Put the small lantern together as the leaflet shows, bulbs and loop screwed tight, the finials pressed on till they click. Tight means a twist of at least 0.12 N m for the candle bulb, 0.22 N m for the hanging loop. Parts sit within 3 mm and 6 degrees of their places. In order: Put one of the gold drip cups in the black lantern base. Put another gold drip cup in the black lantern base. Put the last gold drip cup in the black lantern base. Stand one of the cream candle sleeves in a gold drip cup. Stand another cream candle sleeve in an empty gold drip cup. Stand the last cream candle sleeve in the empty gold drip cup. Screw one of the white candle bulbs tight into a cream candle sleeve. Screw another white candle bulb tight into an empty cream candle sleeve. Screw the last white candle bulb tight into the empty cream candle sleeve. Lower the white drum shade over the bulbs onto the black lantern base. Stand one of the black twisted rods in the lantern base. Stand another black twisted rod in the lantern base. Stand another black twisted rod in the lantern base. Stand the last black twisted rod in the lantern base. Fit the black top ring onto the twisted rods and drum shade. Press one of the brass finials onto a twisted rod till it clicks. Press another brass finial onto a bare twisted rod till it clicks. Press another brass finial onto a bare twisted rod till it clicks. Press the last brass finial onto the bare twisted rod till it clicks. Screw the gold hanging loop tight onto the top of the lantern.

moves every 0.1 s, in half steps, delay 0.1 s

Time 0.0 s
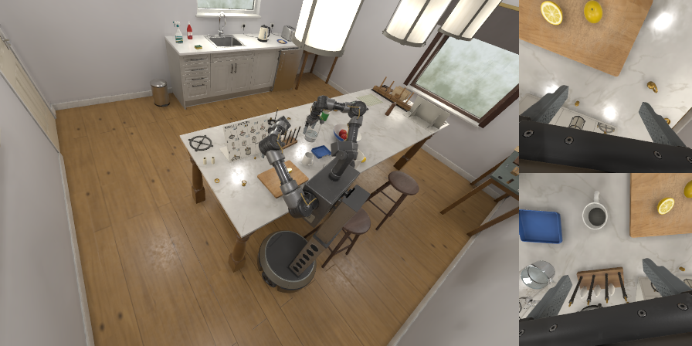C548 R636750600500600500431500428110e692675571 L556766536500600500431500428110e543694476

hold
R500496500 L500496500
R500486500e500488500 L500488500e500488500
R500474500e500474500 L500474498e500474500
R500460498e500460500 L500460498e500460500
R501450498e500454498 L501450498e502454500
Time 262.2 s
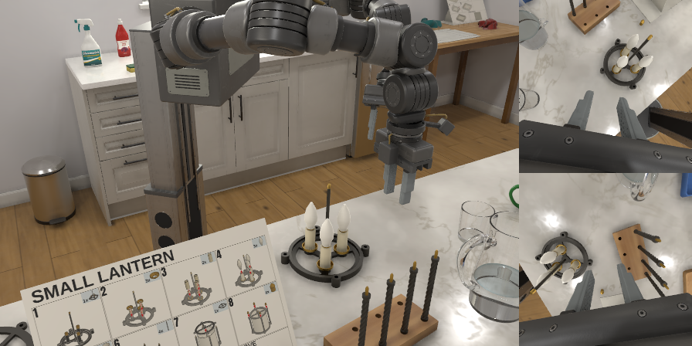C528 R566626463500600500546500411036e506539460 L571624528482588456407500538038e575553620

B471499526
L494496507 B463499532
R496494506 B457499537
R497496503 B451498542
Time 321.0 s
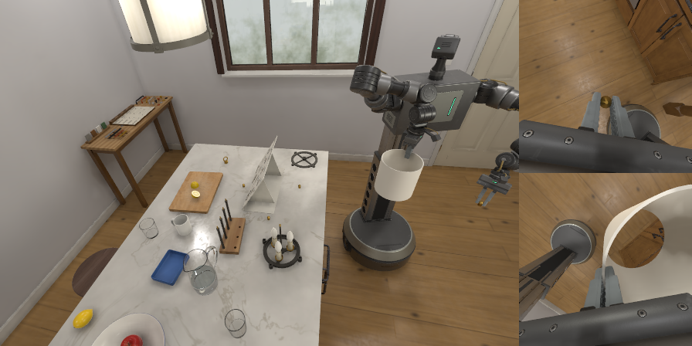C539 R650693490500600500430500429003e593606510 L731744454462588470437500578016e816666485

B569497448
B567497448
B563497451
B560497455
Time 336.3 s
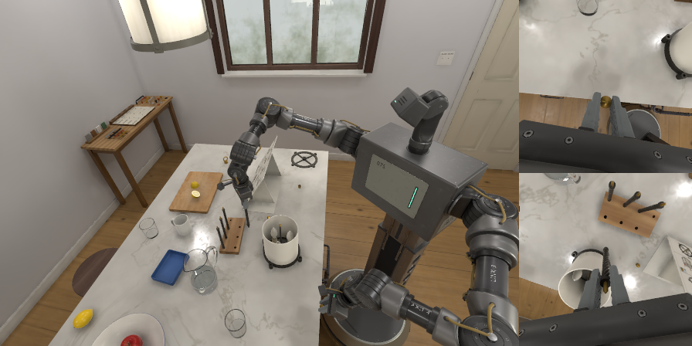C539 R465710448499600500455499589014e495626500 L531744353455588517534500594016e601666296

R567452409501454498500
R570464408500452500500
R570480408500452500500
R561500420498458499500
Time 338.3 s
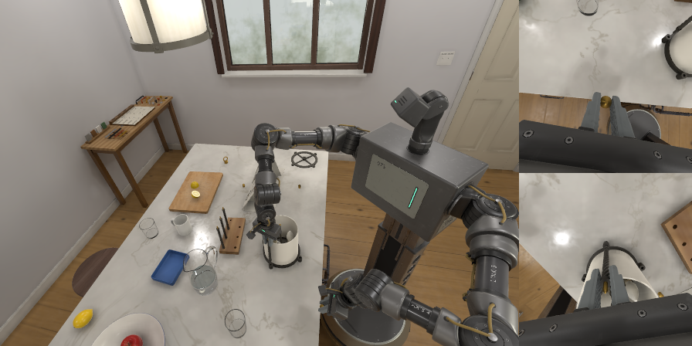C539 R486739419500600500417500555014e491641473 L531744353455588517534500594016e601666296

R497510501499500497500
R498510499
R500512500
R500512500
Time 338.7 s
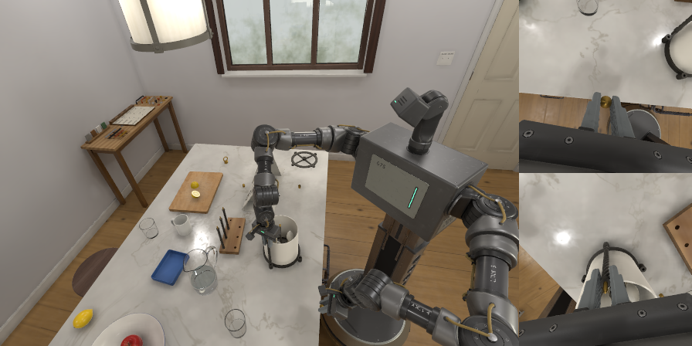C539 R486741419501600499417501555014e491642473 L531744353455588517534500594016e601666296

R500512500
R500510500
R500510500
R499510502
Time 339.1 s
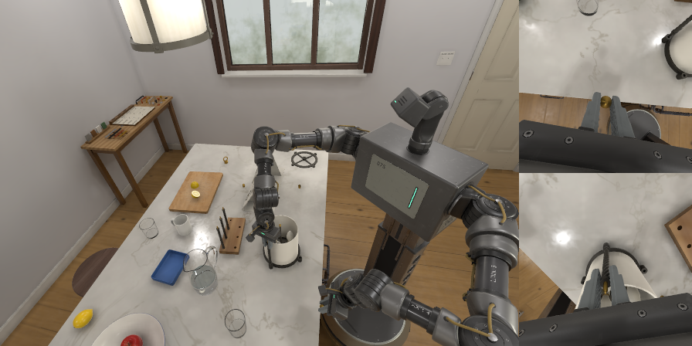C539 R486744419501600499417501555014e490644472 L531744353455588517534500594016e601666296

R502512501
R502512501
R500512500500500500500
R500510500
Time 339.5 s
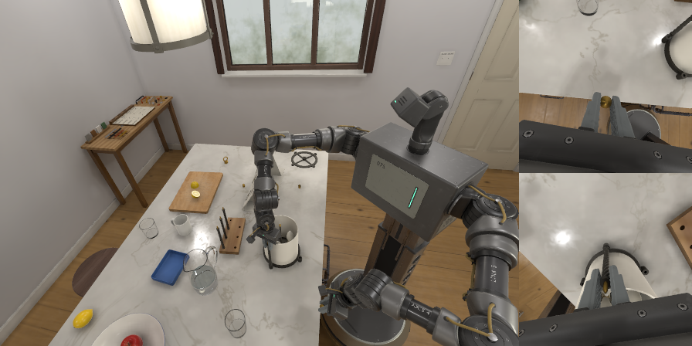C539 R486746419501600499417501555014e490646472 L531744353455588517534500594016e601666296

R500510500
R500510500
R500508500
hold
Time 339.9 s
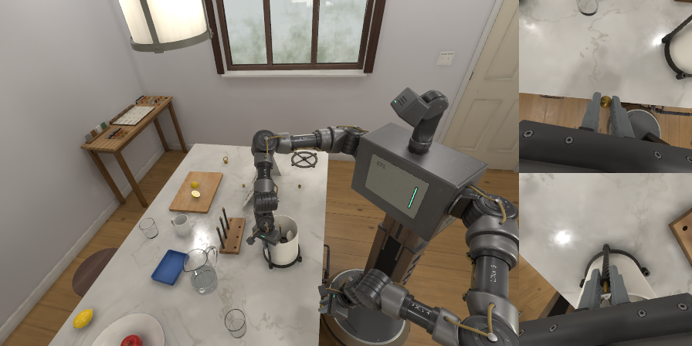C539 R486748419501600499417502555014e490647472 L531744353455588517534500594016e601666296

hold
R500500500
hold
R502500501500500500510
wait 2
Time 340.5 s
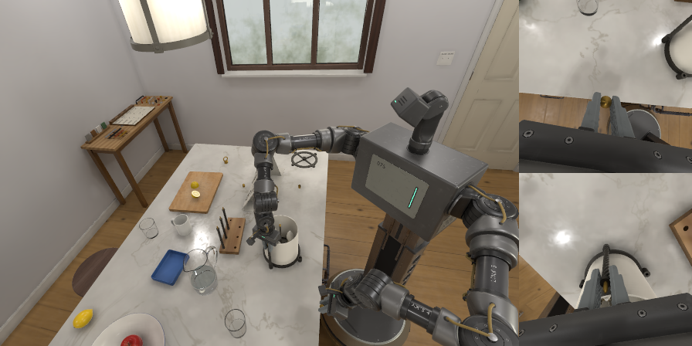C539 R486749419501600499417501555018e490648472 L531744353455588517534500594016e601666296

hold
R500496500
R500470500
R497442501500500500510
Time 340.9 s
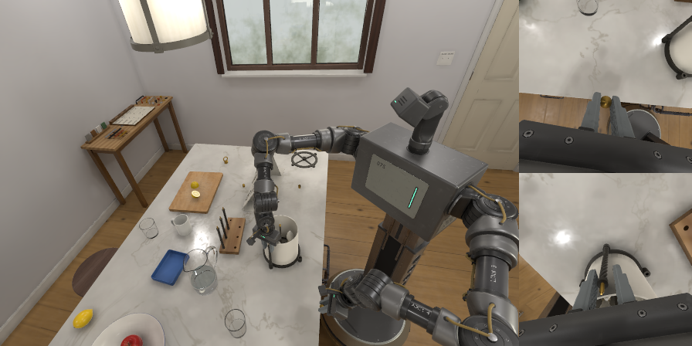C539 R486749419501600499417502555024e490648472 L531744353455588517534500594016e601666296

R496424503502504501500
R492424507504512502500
R480452516503530499500
R467484528503548495500
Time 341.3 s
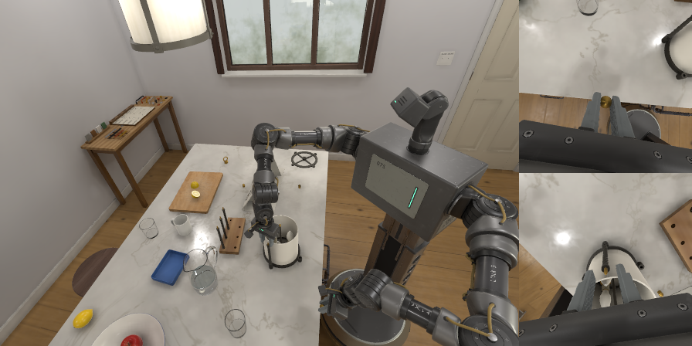C539 R485736419501600500419500558034e491640474 L531744353455588517534500594016e601666296

R454504539505562491500
R449504541503568490500
R447500544503572490500
R449496543503574490500
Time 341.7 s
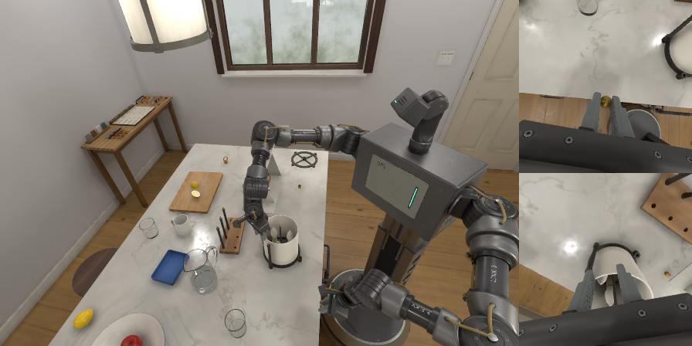C539 R477734426506600501446502584034e490641479 L531744353455588517534500594016e601666296

R450496541503574490500
R450496541503572490500e497512519
R449496541503572490500e498510517
R446498541503572490500
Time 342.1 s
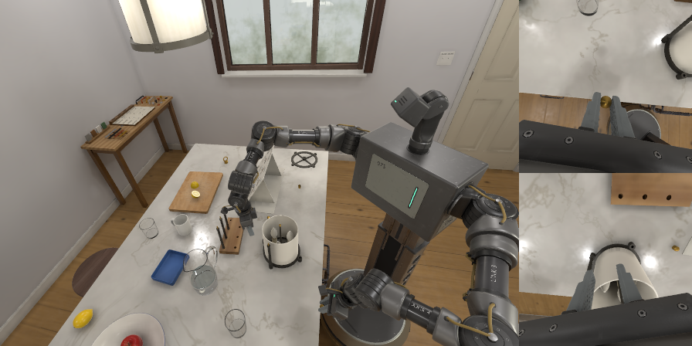C539 R467733434513599498493503600034e489644485 L531744353455588517534500594016e601666296

R447498540500572491500
R447498540498572492500e498512529
R446496537494572494500e500506534
R443496538493572496500e500512538
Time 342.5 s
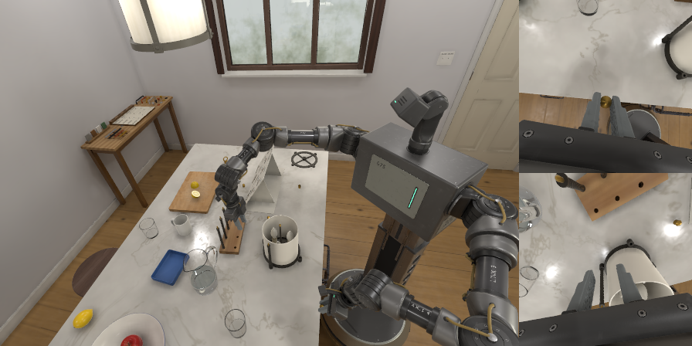C539 R457733442517598491542501591034e489647489 L531744353455588517534500594016e601666296

R443496538491572495500e501516537
R445496539492572493500
R443498538492572493500
R443498538491572495500
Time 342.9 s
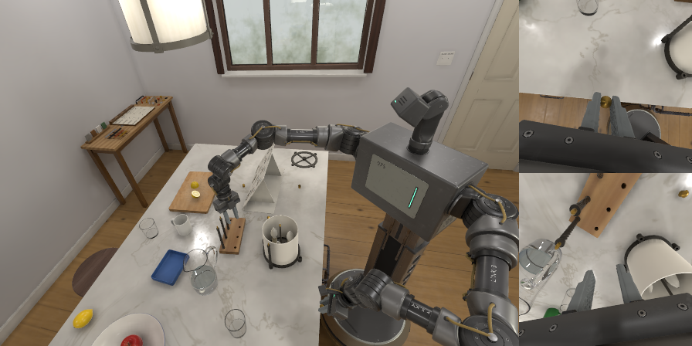C539 R446732449513597478580503559034e489650495 L531744353455588517534500594016e601666296

R446496537491568495500
R452496535493560496500
R460496528495550497500
R468498521496540498500
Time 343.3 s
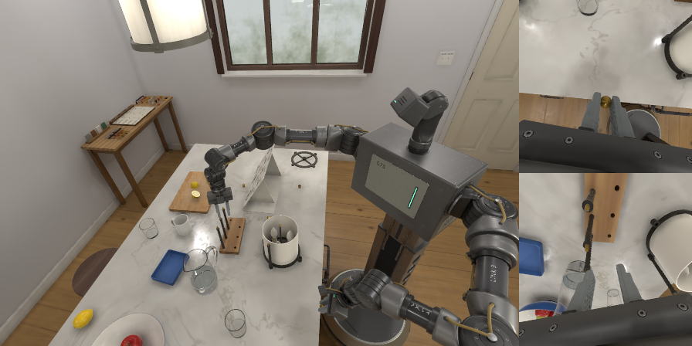C539 R435732457504595468599501517034e489654501 L531744353455588517534500594016e601666296

R477498513496528498500
R486498509498518499500
R493500505
hold
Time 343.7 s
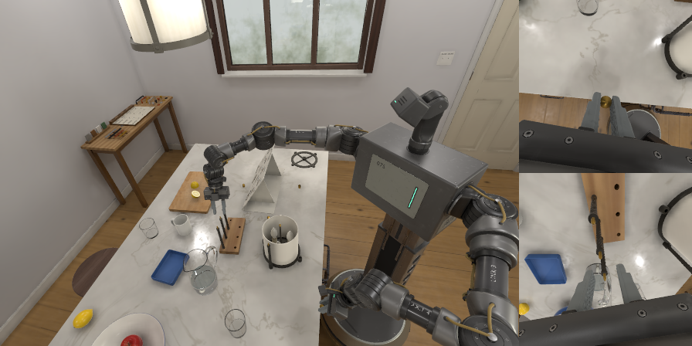C539 R430731460499594466600500495034e489655503 L531744353455588517534500594016e601666296

hold
hold
R498520499
R497540501500502500500
R497554501
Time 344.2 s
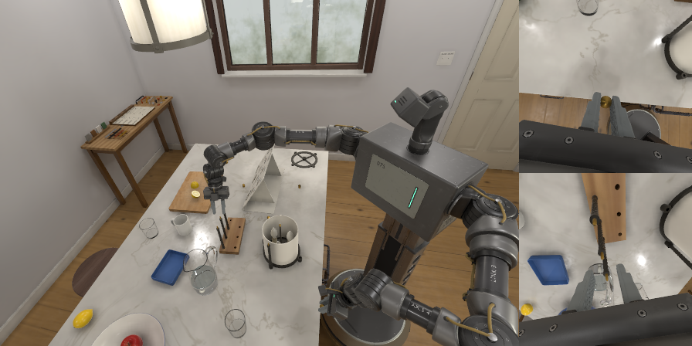C539 R429732460498594466600500494034e489656503 L531744353455588517534500594016e601666296

R497552501
R497550501
R500542500
R500526500
